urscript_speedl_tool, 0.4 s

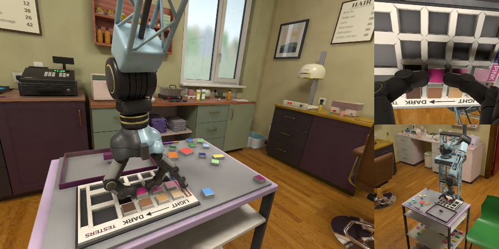R -93 298 383, 7 100 3, 86 -8 51, 20, tips 0 -24 158, 30 107 170, 0 20 160, -30 107 170. Base. Camera 329, 2 28 96, 100 -8 0

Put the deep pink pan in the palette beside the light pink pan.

speedl(in_tool([0.001, 0.001, 0.005, 0.00, 0.00, 0.00]), a=5)
rq_move(228)
set_thumb([0.000, 0.000, 0.000])
set_index([0.000, 0.011, -0.006])
set_middle([0.000, 0.000, 0.003])
set_ring([0.000, 0.007, -0.006])
set_base([0.000, 0.000, 0.000])
